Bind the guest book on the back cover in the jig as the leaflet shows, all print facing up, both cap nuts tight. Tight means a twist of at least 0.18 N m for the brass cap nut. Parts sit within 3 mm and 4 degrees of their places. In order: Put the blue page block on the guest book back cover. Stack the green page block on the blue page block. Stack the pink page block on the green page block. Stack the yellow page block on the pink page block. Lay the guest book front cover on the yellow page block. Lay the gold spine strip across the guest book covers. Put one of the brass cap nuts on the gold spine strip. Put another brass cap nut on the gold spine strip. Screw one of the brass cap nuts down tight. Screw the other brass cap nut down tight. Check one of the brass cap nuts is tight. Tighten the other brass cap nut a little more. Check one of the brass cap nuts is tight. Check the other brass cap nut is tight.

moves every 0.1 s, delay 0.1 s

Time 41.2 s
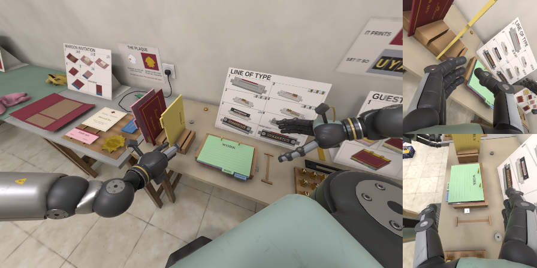C546 R573589329426561528535500594126t500425645i523574647m500574647r477574647e637544230 L477599330536539585577436497016t500518645i523485646m500484646r477484647e384531262 E474546

L452495517504510524500e475501457
L452495516503510523500e480503461
L452495517504510522500e486501467
L454498518504510521500
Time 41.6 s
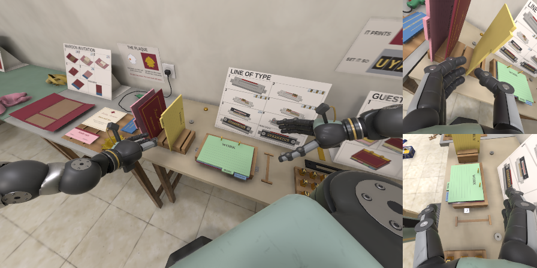C546 R573590329426561528535500594126t500425645i523574647m500574647r477574647e636544230 L456597337534546582592467480016t500518645i523485646m500484646r477484647e371533242 E474546

L459500522505510519500
L464502524506508516500
L474504520505506511500
L483503515504504507500
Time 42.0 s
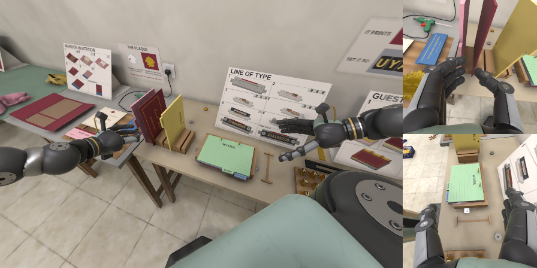C546 R573589329426561528535500594126t500425645i523574647m500574647r477574647e637544230 L439598347532548582594495466016t500518645i523485646m500484646r477484647e369532236 E474546

L491501508502502504500
hold
hold
hold
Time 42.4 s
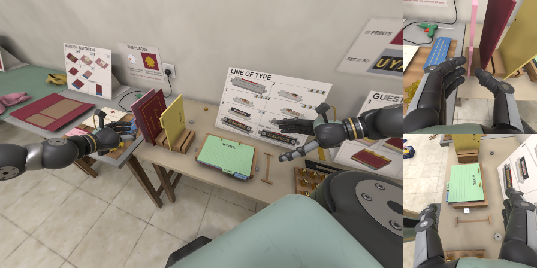C546 R573589329426561528535500594126t500425645i523574647m500574647r477574647e637544230 L435598350532548582593500463016t500518645i523485646m500484646r477484647e369533236 E474546

L502504504501500500500
L505508509e504502514
L506508512501500499500e506501517
L506504513e506502516
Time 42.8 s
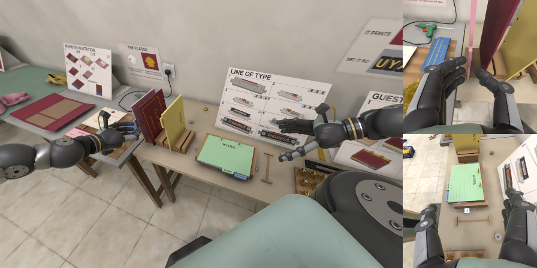C546 R573589329426561528535500594126t500425645i523574647m500574647r477574647e637544230 L437601353532547582593500463016t500518645i523485646m500484646r477484647e370534239 E474546

L506503513
L506502513
L505502512
L505501511
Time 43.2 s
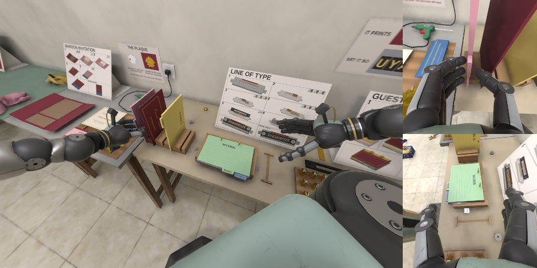C546 R573589329426561528535500594126t500425645i523574647m500574647r477574647e637544230 L440603360533546582593500463016t500518645i523485646m500484646r477484647e372535246 E474546

L503500506
hold
hold
hold
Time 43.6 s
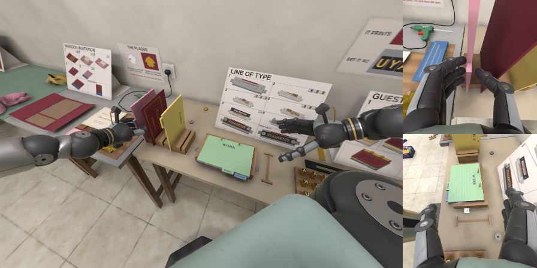C546 R573589329426561528535500594126t500425645i523574647m500574647r477574647e637544230 L441603362533546582593500463016t500518645i523485646m500484646r477484647e374535249 E474546

hold
Lt500496500i500503500m500503500r500504500
Lt500495500i500505500m500505500r500506500
Lt500495500
Lt500495500i500505500m500505500r500506500
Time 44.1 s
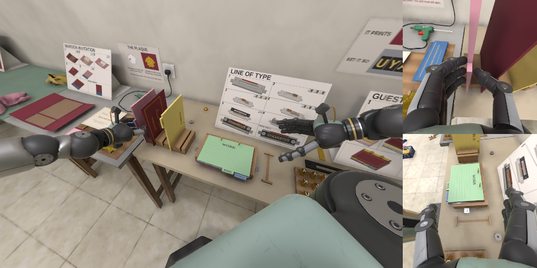C546 R573589329426561528535500594126t500425645i523574647m500574647r477574647e637544230 L441603362533546582593500463010t500514645i523487647m500487647r477487647e374535249 E474546

Lt500495500i500505500m500505500r500506500
Lt500495500i500505500m500505500r500506500
Lt500500499i500501500m500505500r500501499
Lt500494497i500503499m500502499r500504498
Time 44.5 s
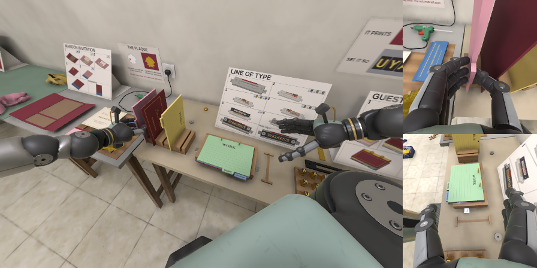C546 R573589329426561528535500594126t500425645i523574647m500574647r477574647e637544230 L440603362533546582593500463003t500512646i523491647m500491647r477491648e374535249 E474546

Lt500483491i500508496m500507496r500510495
Lt500474486i500512494m500511494r500515494
Lt500473485i500513494m500513494r500516493
Lt500475485i500513494m500513494
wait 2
L499489498
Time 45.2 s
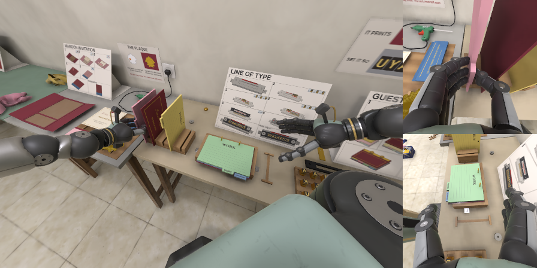C546 R573589329426561528535500594126t500425645i523574647m500574647r477574647e637544230 L441603362532546582593500463000t500510644i523492646m500492646r477492647e374535249 E474546

L499478498500500500500
L500469499
L500466499
L499456499500500500500
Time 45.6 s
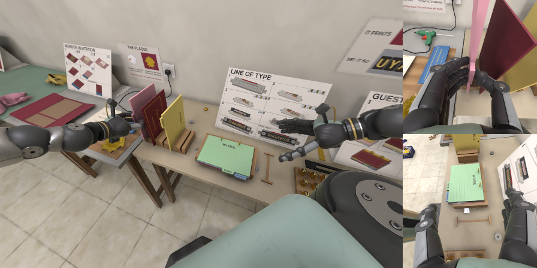C546 R573589329426561528535500594126t500425645i523574647m500574647r477574647e637544230 L441594362532547582593500463000t500510644i523492647m500492646r477492647e374531247 E474546

L499450498e505471488
L500446499t500476486i500515493r500515493
L500447499
L499444500
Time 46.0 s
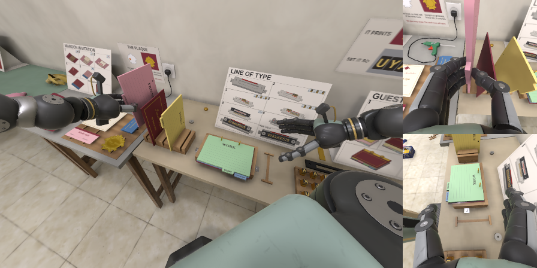C546 R573589329426561528535500594126t500425645i523574647m500574647r477574647e636544230 L441572362532547582593500463000t500509644i523492647m500492646r477492647e376520242 E474546

L499447499
L501446498500499499500e510476491
L504449497499499498500e511476492
L516461492497499493500
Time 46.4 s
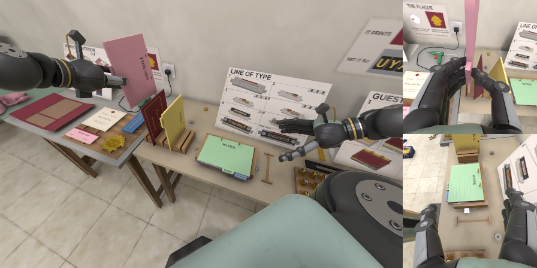C546 R573589329426561528535500594126t500425645i523574647m500574647r477574647e637544230 L441549362532547582593499464000t500509644i523492647m500492646r477492647e379510238 E474546

L528477487495499488500
L536493483493499485500
L537503482493498484500
L537506483493498484500
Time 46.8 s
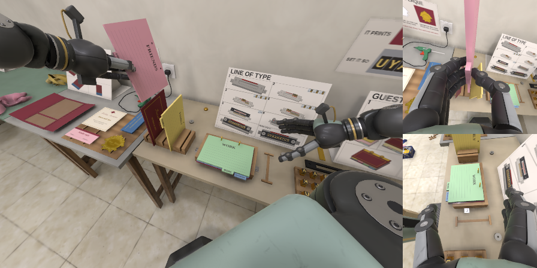C546 R573589329426561528535500594126t500425645i523574647m500574647r477574647e636544230 L454542356540548578592479467000t500509644i523492647m500492646r477492647e382505237 E474546

L538506482493498483500
L539507482492499483500e503502509
L538506482493499484500
L538506482493498484500
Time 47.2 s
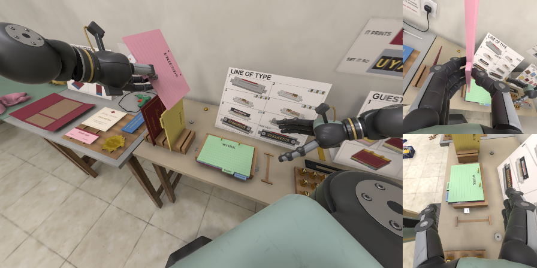C546 R573589329426561528535500594126t500425645i523574647m500574647r477574647e637544230 L471545349549547573584453473000t500509644i523492647m500492646r477492647e383506241 E474546

L537508482492498483500
L537510482492499483500
L535513483493499484500
L534520484493499484500
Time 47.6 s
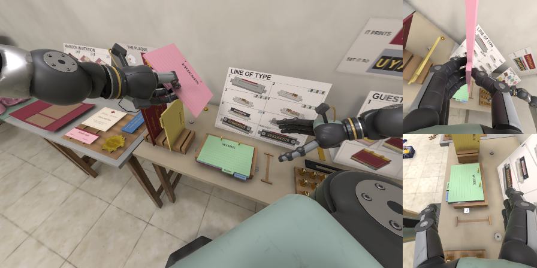C546 R573589329426561528535500594126t500425645i523574647m500574647r477574647e636544230 L488549341558542569570431483000t500509644i523492647m500492646r477492647e384509247 E474546

L532526484493498483500t500477487i500516492e504518523
L530533485492498483500
L527537486493499484500
L526542486493499484500
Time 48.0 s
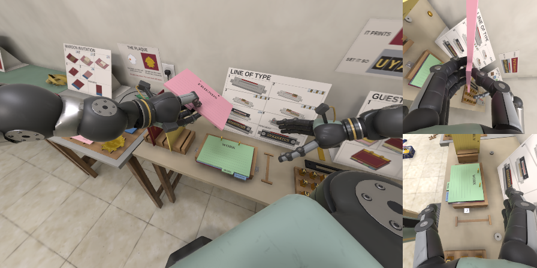C546 R573590329426561528535500594126t500425645i523574647m500574647r477574647e636544230 L502562335566535566551414494000t500509644i523492647m500492646r477492647e386517257 E474546

L526543486493498483500e505550528
L527542486492498483500e507556526
L527542486492499484500e509564522
L527543486493499484500e512571518
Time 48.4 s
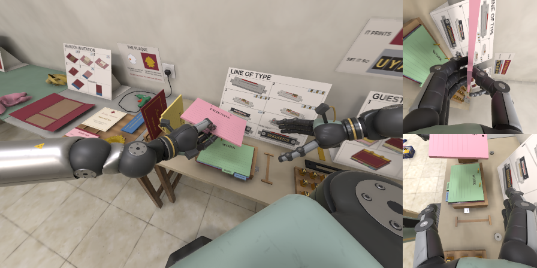C546 R573590329426561528535500594126t500425645i523574647m500574647r477574647e636544230 L514581330572526565529404507000t500509644i523492647m500492646r477492647e388538269 E474546

L525541487493499484500e514571511
L519536490495499487500e514559505
L512530492497499492500e512545500
L506525495499500496500e507530498
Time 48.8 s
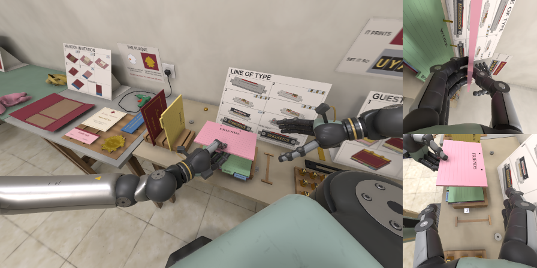C546 R573590329426561528535500594126t500425645i523574647m500574647r477574647e636544230 L523598326575518564509402517000t500509644i523492647m500492646r477492647e393567274 E474546

L501520497e504520497
L500511498
hold
hold
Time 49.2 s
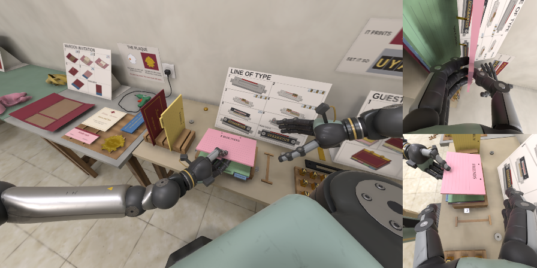C546 R573589329426561528535500594126t500425645i523574647m500574647r477574647e636544230 L524605325575516564506402518000t500509644i523492647m500492646r477492647e395576273 E474546

L501504499500499501500
L502508499499499502500
L501506499
hold
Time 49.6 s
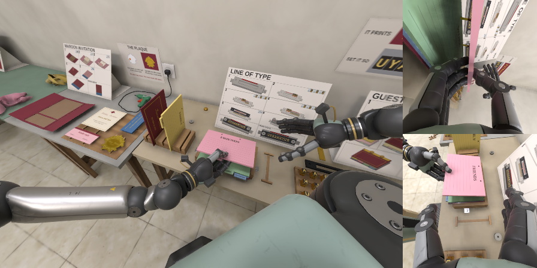C546 R573589329426561528535500594126t500425645i523574647m500574647r477574647e636544230 L525607325574518564508402519000t500509644i523492647m500492646r477492647e396577274 E474546

hold
hold
L499499498
L499500497501501499500
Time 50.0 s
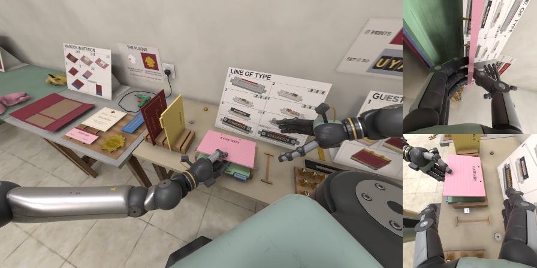C546 R573589329426561528535500594126t500425645i523574647m500574647r477574647e636544230 L525608325574519564508402519000t500509644i523492647m500492646r477492647e396577274 E474546

L499502497
L499503498
L500503498
L501502498
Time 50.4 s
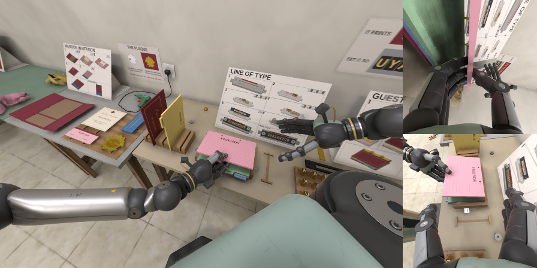C546 R573589329426561528535500594126t500425645i523574647m500574647r477574647e636544230 L525609325575518564507402518000t500509644i523492647m500492646r477492647e396579273 E474546

L500502498
L498502499
L498502499i500516491m500514493r500514493
L500501499
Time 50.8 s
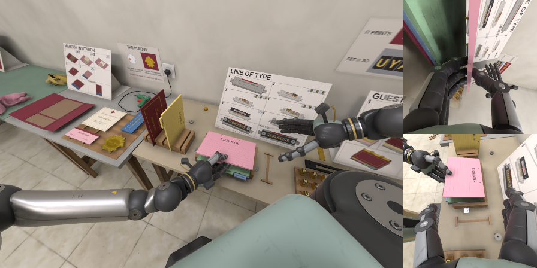C546 R573589329426561528535500594126t500425645i523574647m500574647r477574647e636544230 L525610325575517564507402518000t500509644i523492646m500492646r477492647e396579273 E474546

L501500499
hold
hold
L500500499
L501500500
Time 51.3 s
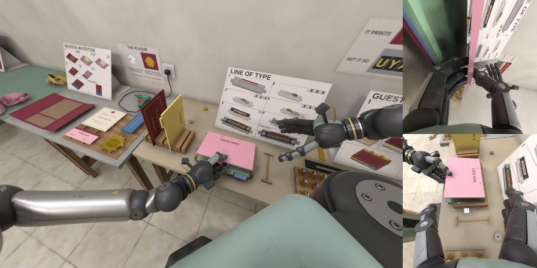C546 R573589329426561528535500594126t500425645i523574647m500574647r477574647e636544230 L525611325575518564507402518000t500509644i523492646m500492646r477492647e396580273 E474546

L500500500
hold
L499500499
hold
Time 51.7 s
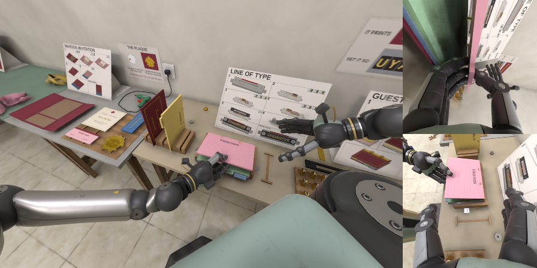C546 R573589329426561528535500594126t500425645i523574647m500574647r477574647e636544230 L525611325575518564507402518000t500509644i523492646m500492646r477492647e396580273 E474546

hold
hold
L500498499500500500500t500488495i500508497m500507497r500507497
Lt500501500i500501500m500501500r500501500
L499497499i500499500m500499500r500499500
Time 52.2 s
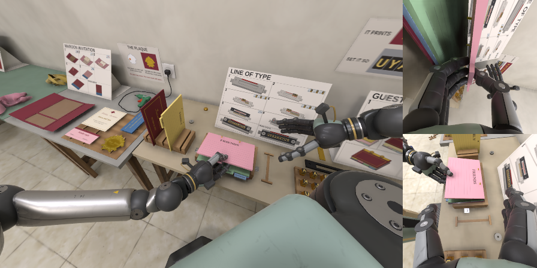C546 R573589329426561528535500594126t500425645i523574647m500574647r477574647e636544230 L525611325575518564508402519001t500510645i523492646m500492646r477492647e397580273 E474546

L499497499
Lt500500499i500499499m500499499r500499499
L500496498m500500499r500500499
Lt500505500i500497499m500496499r500496499
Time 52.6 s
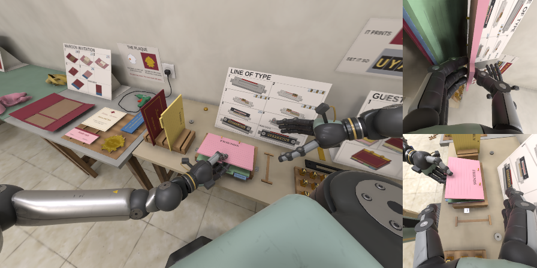C546 R573589329426561528535500594126t500425645i523574647m500574647r477574647e636544230 L525610325575518564508402519006t500511644i523488646m500488647r477488647e396580273 E474546

L499497499500500500500i500495499m500495499r500494499
L499498499498500503500t500505501i500495500m500495500
L499499498496500507500r500497499
L500501497494500511500i500498500r500499500
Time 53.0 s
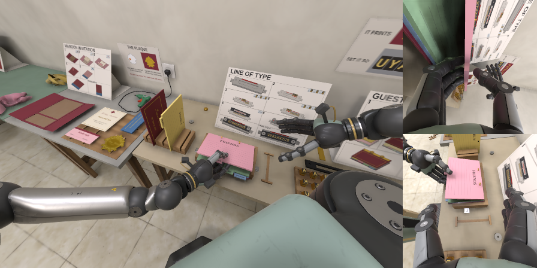C546 R573589329426561528535500594126t500425645i523574647m500574647r477574647e636544230 L525610325574522563511403521015t500516645i523483646m500483646r477483646e396578274 E474546

L499502497492501514500r500501500e507459516
L498503496491501515500t500501500i500501500m500501500
L497504495491500515500m500502500e516452518
L497503495492500514500
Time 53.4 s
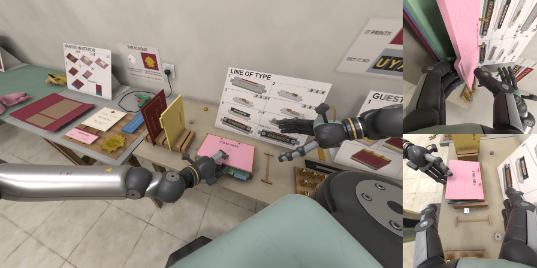C546 R573589329426561528535500594126t500425645i523574647m500574647r477574647e636544230 L525612324569543558530410532017t500517645i523482646m500482646r477483646e399563280 E474546

L497503494494500511500i500502500
L495502490496500507500
L494500485498501504500i500503500m500501500
L493498482
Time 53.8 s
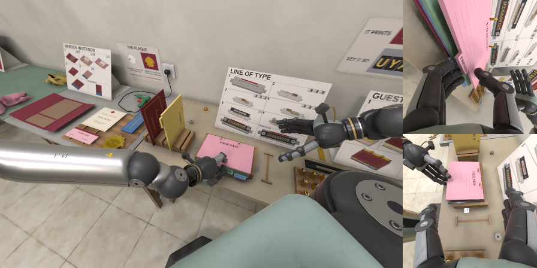C547 R573589329426561528535500594126t500425645i523574647m500574647r477574647e636544230 L523614320562557554542418538017t500517645i523482647m500483647r477483646e404549284 E474546

L493496482
L493492482
L494489483
L496493490
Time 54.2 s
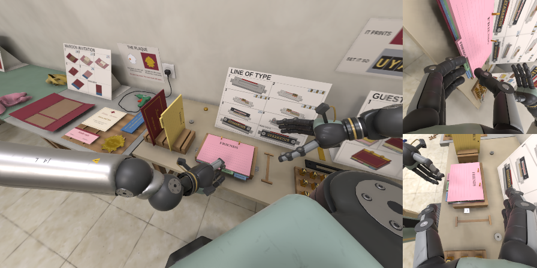C546 R573589329426561528535500594126t500425645i523574647m500574647r477574647e636544230 L520611313562558554543418538016t500517645i523484647m500484647r477483646e402547283 E474546

L498498496
hold
hold
L491499503504502505500
L481498508509504510500
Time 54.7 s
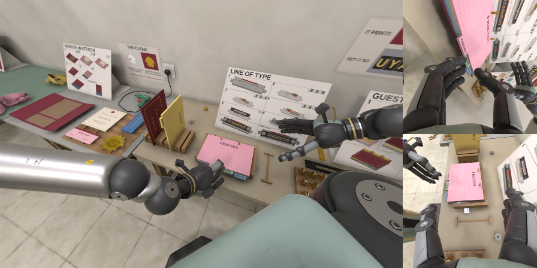C546 R573589329426561528535500594126t500425645i523574647m500574647r477574647e636544230 L520611311562558554543418538016t500517645i523484647m500484647r477483646e402545282 E474546

L472497513513506515500
L464497517516508520500e488477487
L461497518518509522500e487478485
L458498519519509524500
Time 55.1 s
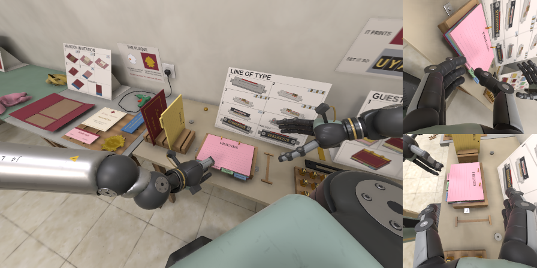C546 R573589329426561528535500594126t500425645i523574647m500574647r477574647e636544230 L508610317554560559563425519016t500517645i523484647m500484647r477483646e397538278 E474546

L459498518518509523500
L459497519519510523500
L458498519519510523500
L458498519519509523500e479503478
